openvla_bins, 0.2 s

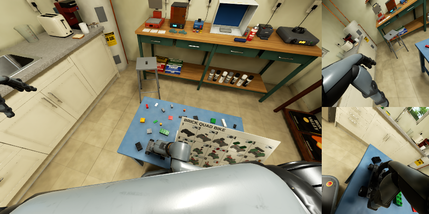R -2 270 636, 6 57 82, -88 -35 30, 24, tips 18 18 108, 26 74 108, 6 43 74, -13 41 65. L -516 -25 393, 0 57 82, 12 81 -57, 96, tips 17 13 122, 29 -106 123, 6 -107 125, -18 -107 121. Base. Head -7 55. Camera 719, 0 -58 -81

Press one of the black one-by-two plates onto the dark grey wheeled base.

128 131 132 128 128 128 65 128 128 128 128 128 128 128 128 129 128 128 128 128 128 128 128 128 128 255 128 128 128 128 128 128 128 128 128 128 128 128 128 128 128 128 128
